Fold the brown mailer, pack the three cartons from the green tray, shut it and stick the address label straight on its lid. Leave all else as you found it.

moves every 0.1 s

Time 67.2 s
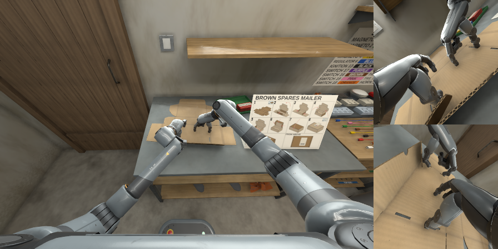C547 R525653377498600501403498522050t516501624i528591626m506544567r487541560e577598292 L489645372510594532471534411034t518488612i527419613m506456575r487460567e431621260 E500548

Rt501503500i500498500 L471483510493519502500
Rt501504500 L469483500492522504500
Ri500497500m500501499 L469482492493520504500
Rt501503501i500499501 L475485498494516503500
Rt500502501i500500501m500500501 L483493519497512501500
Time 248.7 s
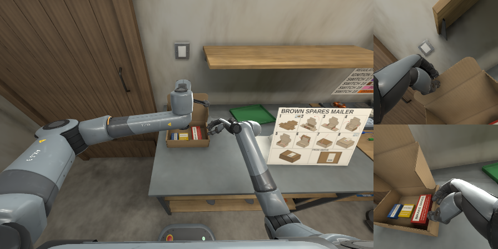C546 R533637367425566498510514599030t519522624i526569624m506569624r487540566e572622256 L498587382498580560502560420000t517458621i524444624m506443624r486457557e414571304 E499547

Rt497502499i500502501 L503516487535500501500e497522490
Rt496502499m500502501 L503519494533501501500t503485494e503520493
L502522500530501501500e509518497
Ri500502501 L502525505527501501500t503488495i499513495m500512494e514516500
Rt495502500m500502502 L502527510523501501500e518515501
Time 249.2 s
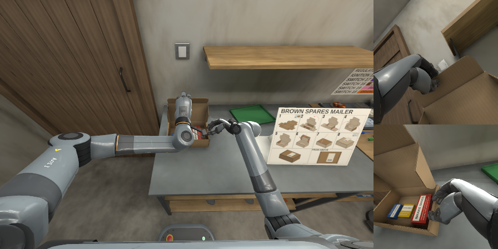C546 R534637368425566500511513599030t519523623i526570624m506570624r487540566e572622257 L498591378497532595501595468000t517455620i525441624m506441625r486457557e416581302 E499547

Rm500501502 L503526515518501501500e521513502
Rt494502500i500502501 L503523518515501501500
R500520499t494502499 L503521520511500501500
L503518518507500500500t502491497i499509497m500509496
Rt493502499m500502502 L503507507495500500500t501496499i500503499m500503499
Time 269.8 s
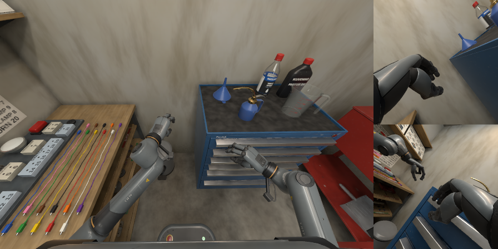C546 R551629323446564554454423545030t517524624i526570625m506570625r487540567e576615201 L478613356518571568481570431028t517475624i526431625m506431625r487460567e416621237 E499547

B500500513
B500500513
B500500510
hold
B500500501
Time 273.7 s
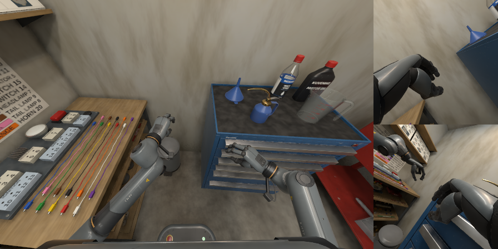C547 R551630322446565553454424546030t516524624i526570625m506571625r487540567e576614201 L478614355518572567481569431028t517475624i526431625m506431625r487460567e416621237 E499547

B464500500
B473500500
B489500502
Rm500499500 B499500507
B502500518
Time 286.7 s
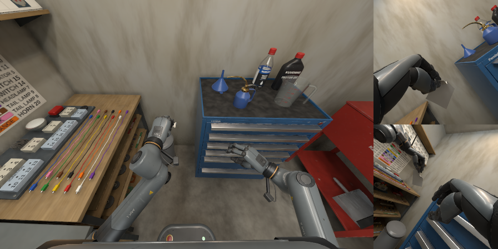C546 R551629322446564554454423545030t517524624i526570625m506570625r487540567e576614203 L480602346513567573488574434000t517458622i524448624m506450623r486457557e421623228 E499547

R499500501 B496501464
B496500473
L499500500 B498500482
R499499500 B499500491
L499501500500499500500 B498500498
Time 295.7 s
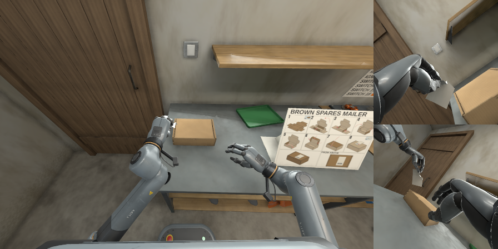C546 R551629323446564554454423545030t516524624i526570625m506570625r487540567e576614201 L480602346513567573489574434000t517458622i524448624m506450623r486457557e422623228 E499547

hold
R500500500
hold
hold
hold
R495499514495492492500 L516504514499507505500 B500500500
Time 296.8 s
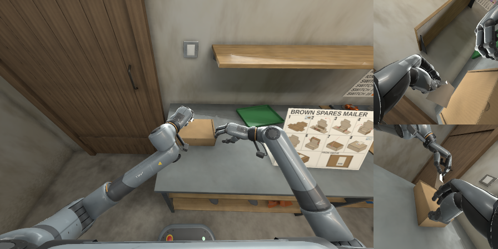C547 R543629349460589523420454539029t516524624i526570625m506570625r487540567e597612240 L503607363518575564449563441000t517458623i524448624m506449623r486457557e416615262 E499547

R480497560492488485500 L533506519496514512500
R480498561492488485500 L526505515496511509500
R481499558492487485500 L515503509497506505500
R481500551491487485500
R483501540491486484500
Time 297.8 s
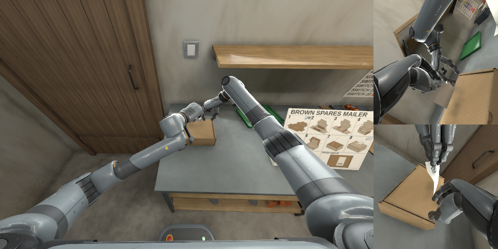C547 R533629384497600491401498512029t516524624i526570625m506570625r487540567e574582302 L512609369517579558435554446000t517458623i524448624m506449623r486457557e417607279 E499547

hold
R498500501
hold
L500503503
L500508509
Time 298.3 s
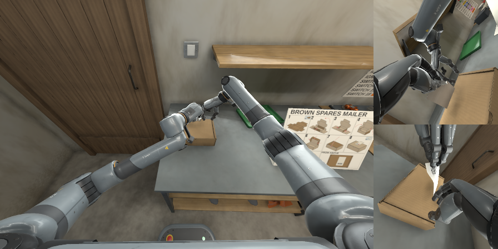C547 R533629385497600491401498512029t516524624i526570625m506570625r487540567e574582303 L512610370517579558435554446000t517458623i524448624m506449623r486457557e417607279 E499547

L499512510
L499515503
L499516493
L499515486t502489496i499510496m500503499
R496499500 L500514485t500485494i499507497m500505497
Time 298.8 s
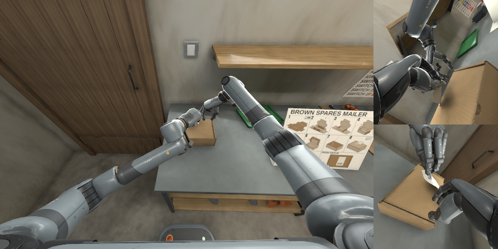C547 R533629385497600491401498513029t516524624i526570625m506570625r487540567e574582303 L512618368517579558435554446000t518459623i524448624m506450623r486457557e418610275 E499547

R488500502 L500514487
R480501505 L500514490i499507498
R476501506 L499513493t501490497i499507498m500503499
R477500506 L499510496t501492497i499506498m500502499
R481500504 L500508497
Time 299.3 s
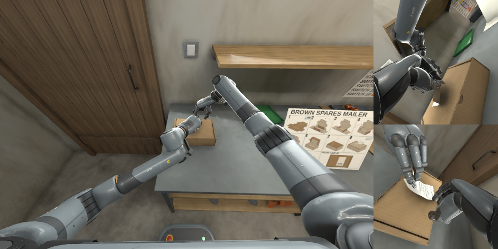C547 R522630387497600491401498512029t516524624i526570625m506570625r487540567e567580305 L512625364517579558436554446000t517459623i524448625m506450623r486457557e419613269 E499547

R487499503 L501505498
R494500501 Lt502491497
L500501500
R500500500
hold
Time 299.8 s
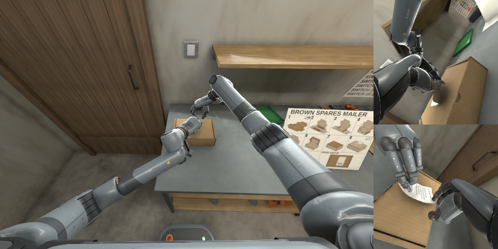C547 R520630388497600491401498512029t516524624i526570625m506570625r487540567e564579306 L512626364517579558435554446000t518459623i524448624m506450623r486457557e419614268 E499547

hold
hold
R509499499 L500496500502500500500
R518499498 L499492500505500500500
R523499498 L500489501508500500500
R524499498 L501488503510500500500
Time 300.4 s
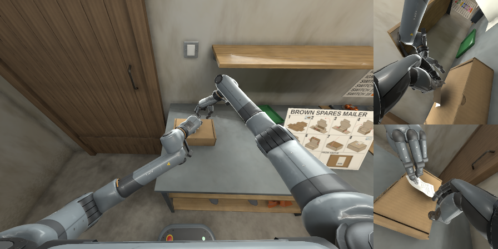C547 R527629387497600492401498512029t516524624i526570625m506570625r487540567e567580305 L511622364517574565435558451000t518459623i524448624m506450623r486457557e419615266 E499547

R520499498 L500488506511500499500
R516499498 L500489508512500499500
R509500499 L500488509511500499500
L500490507509500500500
L500493505506500500500
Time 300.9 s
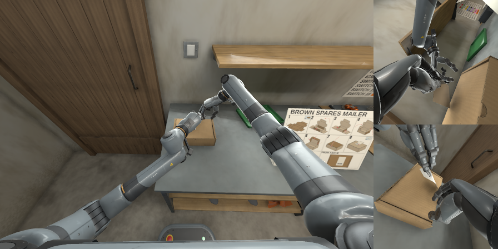C547 R533629387497600491401498512029t516524624i526570625m506570625r487540567e571580304 L512616368518561578436567462000t518459623i524448624m506450623r486457557e425619262 E499547

L500496504504500500500
L500498502
L500499501
hold
Lt502491497i499507497
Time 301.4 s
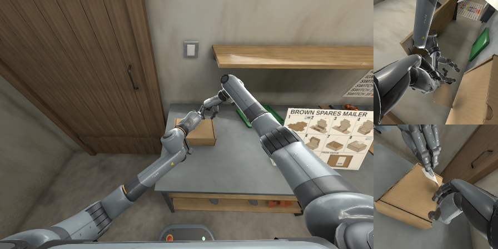C547 R533629387497600491401498512029t516524624i526570625m506570625r487540567e571580304 L512615369518559579436568464000t518459623i524448624m506450623r486457557e427620261 E499547

L500500500500501501500
L500500499501503504500
L500501499502506509500
L500503498502508513500
L499503498502509515500t503490496
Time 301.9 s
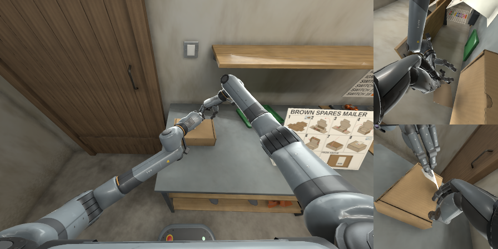C547 R533629387497600491401498512029t516524624i526570625m506570625r487540567e571580304 L512616369516559579424558472000t518459623i524448624m506450623r486457557e419614268 E499547

L499503498502510515500t503489496i499508497
L499502498501511515500t503488496m500503499
L499502498501510515500t503487495i499509496
L499502499502508514500
L499502499501505508500i499510496
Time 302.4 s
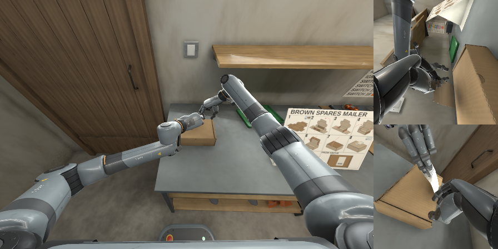C547 R533629387497600491401498512029t516524624i526570625m506570625r487540567e571580304 L511617368513560579408536488000t518458623i524448624m506451623r486457557e407597282 E499547

hold
hold
hold
hold
L500504500499502501500
L500508500499503502500
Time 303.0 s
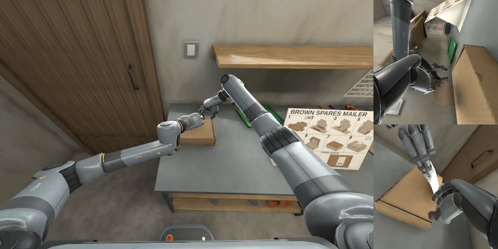C547 R533629387497600491401498512029t516524624i526570625m506570625r487540567e571580304 L511618368514561578407535490000t518458623i524448624m506451623r486457557e406594284 E499547

L500509496498502502500
R499499500 L499509491496500501500
R492500500 L499510489495500500500e496496500
R485501501 L500510489495500500500
R479503503 L500508492496500500500
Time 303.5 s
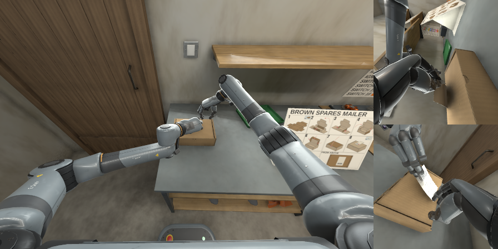C547 R529629387497600491401498512029t516524624i526570625m506570625r487540567e569580305 L511623364514566573406533489000t518458623i524448624m506451623r486457557e404593284 E499547

R477503504 L499508494496500500500
R478502503 L499507496496500500500
R482502502 L500505497497500500500
R490501501
hold
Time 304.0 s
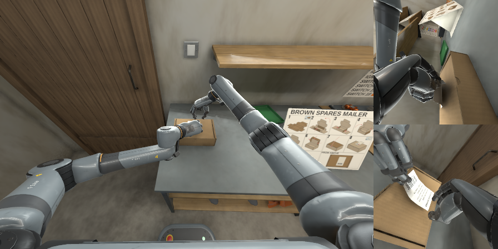C547 R520631388497600491401498512029t516524624i526570625m506570625r487540567e562578307 L511627362514570570406532487000t518458623i524448624m506451623r486457557e404592284 E499547

hold
hold
hold
hold
R501499501
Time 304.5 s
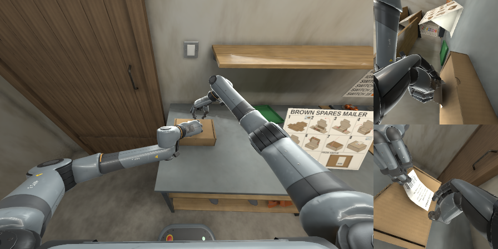C547 R520631388497600491401498512029t516524624i526570625m506570625r487540567e562578307 L511627362514570570406532487000t518458623i524448624m506451623r486457557e404592284 E499547

hold
hold
hold
R494501496
R489503492
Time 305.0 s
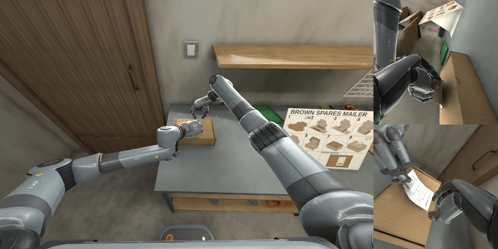C547 R519631388497600492401498512029t516524624i526570625m506570625r487540567e562579306 L511627362514570570406532487000t518458623i524448624m506451623r486457557e404592284 E499547

R486507489 L500500500500499500500
R486508489
R488510491
R492510494
R495509497 Li499511495
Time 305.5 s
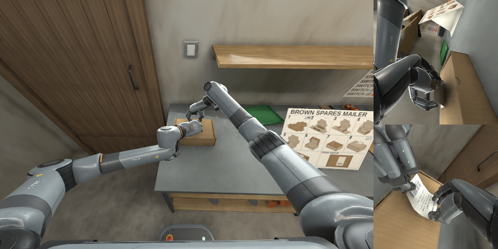C547 R513635384497600492401498512030t516523624i526570625m506570625r487540567e563585304 L511627362514570570406532486000t518458623i524448624m506451623r486457557e404592284 E499547

R497509498
R499511499t501501500 L500500501
R499512499m500501500 Lt503490497i499508497m500502499
R500513499t501502500 L502499501t501497499i500503499m500501500
Rt501503500 L503499501t500501500i500499500m500499500
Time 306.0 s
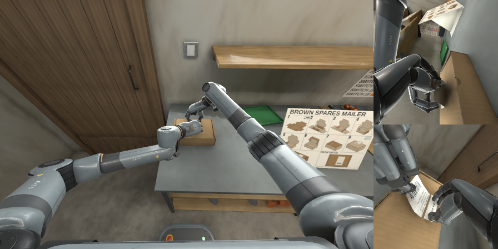C546 R512635384498600493401499512032t516521624i526570625m506569624r487540567e563585304 L511627363514570570406532486000t518459623i524448625m506451623r486457557e404593285 E499547

L504499502t500501500i500499500m500498500
Rt502504500m500502501 L504499502t500499500i500501500m500499500
Rt502505500 L503499502t500499499i500499500m500499500
L503500502t500502499i500496500m500496500
Rt502505499 Lt500509499i501488500m500488501r500501504
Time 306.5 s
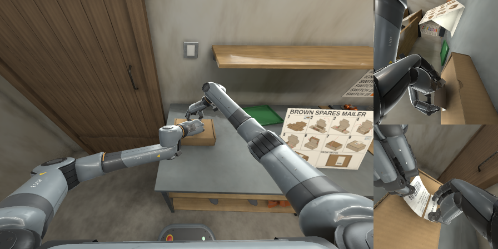C546 R512635384498600493401499512032t516521624i526570625m506569624r487540567e563585305 L513626363514570570406532486000t517463624i524446624m506449623r486457557e405593286 E499547

Rt502506499 Lt500511499m500488501r500501505
Rm500502501 Lt500510499i501493500r500501505
Lt499507500r500501505
Rt502507500 Lr500501504
Rt503507500m500502501 Lr500501504
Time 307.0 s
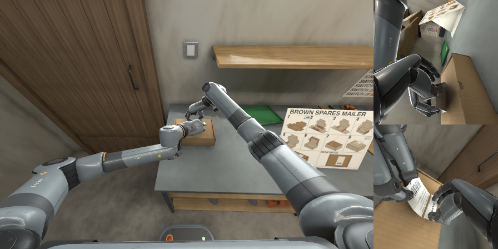C546 R512635384498600493401499512031t516522623i526570625m506570624r487540567e562585305 L513626363514570570406532486022t517474623i525436625m506437624r487459564e405593286 E499547

Lt499502501m500499500r500501502
Lt499501501
Rt503507499 Lt499500501
R499510499 Lt499503500i500498500m500497500
R499504498 L501503502t500503500
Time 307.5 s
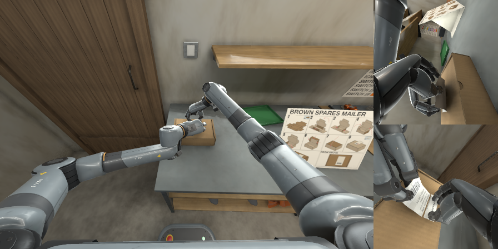C546 R512635384498600493401499512030t517524624i526570625m506570624r487540567e562585304 L513626363514570570406532486022t517474623i525435625m506435624r487460567e405593286 E499547

R499498495 L503504501t500506500i500496500m500496500
R500494489 L504505499t500506500
R500493484t498497500m500501501 L504505497t500507500i500496500m500497500
R500496482t498495501m500499500 L503505496
R501501484t498495501 L503505497
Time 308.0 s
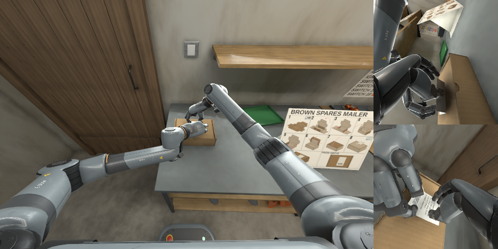C546 R511633378497600492401498512028t518527623i526570625m506571625r487540567e568590300 L515628362514570570406532486035t517482623i526430625m506430624r487460567e407595285 E499547

R501507489m500499499 L502506499
R500510493 L500505500t500499500
R499510496 Lt500498501
R499509498 Lt500498501
R499511499 Lt500498501
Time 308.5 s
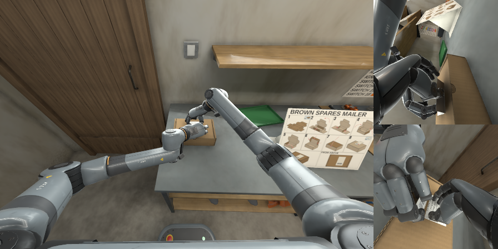C546 R512635375497600492401498513030t516524624i526570625m506570624r487540567e571593297 L515630361514570570406532486035t517481624i526429625m506430624r487460567e408596285 E499547

R500513500 Lt500497500
Rm500500501
Rt502500500 Lt500496499
hold
Rm500501501
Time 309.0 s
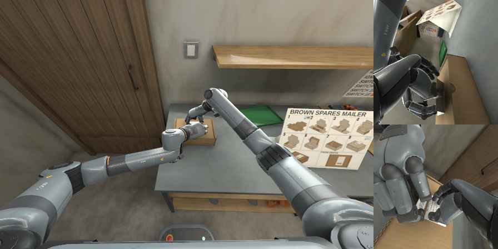C546 R511636375498600493401499512031t516522623i526570625m506569624r487540567e570593298 L515630361514570570406532486034t516480624i526429625m506430624r487460567e408596285 E499547

L501501501t501496499
R501514499t502502500m500502501 L501500499t501496500
R501515499 L500499496
Rm500503502 L500497492t501495499
Rt503503501 L500495487
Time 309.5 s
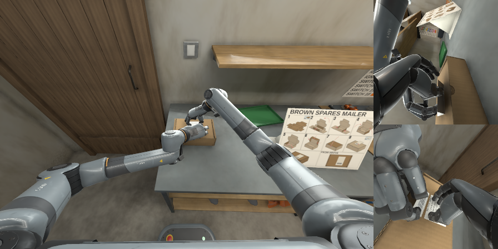C546 R511636375498600493401498512031t516522623i526570625m506569624r487540567e570593298 L515629358514570570406533487030t517476623i526429625m506430624r487460567e407597284 E499547

L499496483t500499500
Rm500503502 L498498481
L497497478
Rt503502500 L497497480
Rm500503502 L498498490
